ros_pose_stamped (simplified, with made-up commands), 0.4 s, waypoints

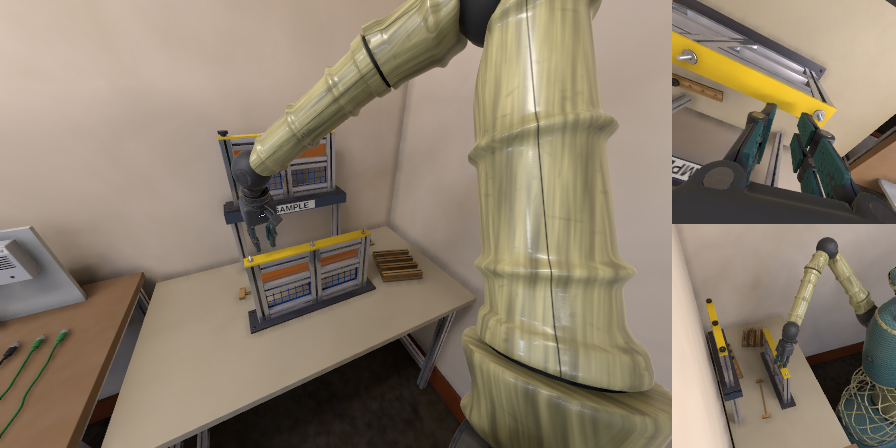R 707 -144 310, 25 -2 -97, -2 100 -2, 30. Base. Head -31 30. Camera 128 -46 679, 74 -45 -50, -51 -86 0
pose: {position: {x: 0.7066, y: -0.1444, z: 0.3096}, orientation: {x: -0.012, y: 0.992, z: -0.010, w: 0.125}}
gripper: {position: 0.0304}
base: {forward: 0.0000, left: 0.0000, turn_left: 0.000}
head: {pan: -0.540, tilt: 0.523}

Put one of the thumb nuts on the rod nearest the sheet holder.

pose: {position: {x: 0.7380, y: -0.2692, z: 0.2990}, orientation: {x: -0.144, y: 0.984, z: -0.022, w: 0.099}}
gripper: {position: 0.0332}
base: {forward: 0.0000, left: 0.0000, turn_left: 0.001}
